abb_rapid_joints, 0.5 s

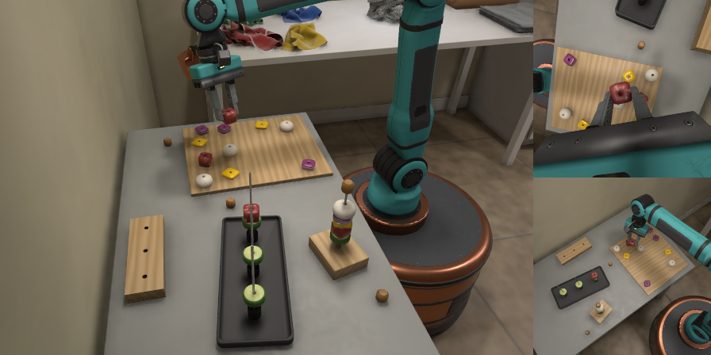R joints -25 1 96 17 88 70, 572 305 173, -20 22 -95, 73 68 0, 31. Camera 397 1142 660, 8 -78 -63, -100 -9 0
MoveAbsJ [-24.7,1.5,95.9,16.7,88.2,70.4], vmax, fine, tool0;
g_MoveTo 31.4;

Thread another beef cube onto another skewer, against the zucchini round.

MoveAbsJ [-35.0,7.2,85.9,15.5,96.1,59.1], vmax, fine, tool0;
g_MoveTo 25.7;
